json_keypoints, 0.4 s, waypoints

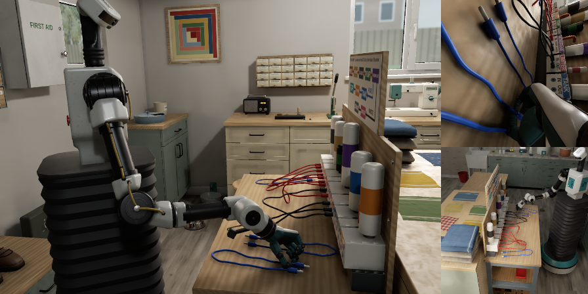R 486 -420 1, 28 -51 -82, 81 58 -9, 6, tips 17 32 106, 18 62 107, 6 43 74, -10 40 66, -21 39 60. Base. Camera -15 -1289 593, 30 93 -22, 95 -32 -4
{"arm": {"points": [452.9, -359.2, 99.3, 475.7, -427.5, 2.4, 496.5, -412.5, 0.1], "thumb": [17.3, 31.8, 106.4], "index": [18.0, 61.7, 107.4], "middle": [6.4, 43.4, 74.0], "ring": [-10.0, 40.2, 66.2], "little": [-21.4, 39.2, 59.6]}, "base": [0.0, 0.0, 0.000]}

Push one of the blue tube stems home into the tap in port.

{"arm": {"points": [452.7, -359.7, 97.6, 477.5, -426.3, 0.4, 493.6, -414.6, -1.4], "thumb": [17.3, 36.8, 106.4], "index": [18.5, 55.4, 107.9], "middle": [5.7, 43.7, 73.9], "ring": [-10.0, 40.2, 65.3], "little": [-21.5, 39.2, 58.7]}, "base": [-0.2, 0.5, 0.000]}
